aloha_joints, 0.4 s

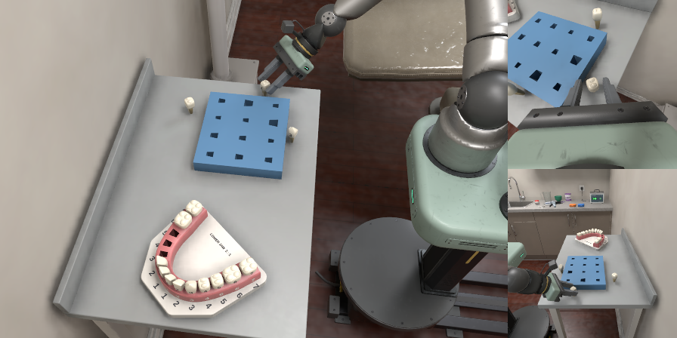R joints 90 62 64 124 -22 9 118, 504 -177 46, 65 40 -65, 52 -85 0, 39. Torso joints 541. Base. Camera 428 694 904, 7 -57 -82, -99 -13 0
[1.579, 1.077, 1.109, 2.156, -0.376, 0.150, 2.067, 0.35, 0.541, 0.000, 0.000, 0.000]

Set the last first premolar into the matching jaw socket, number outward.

[1.570, 1.070, 1.104, 2.153, -0.372, 0.153, 2.072, 0.17, 0.541, 0.000, 0.000, 0.000]
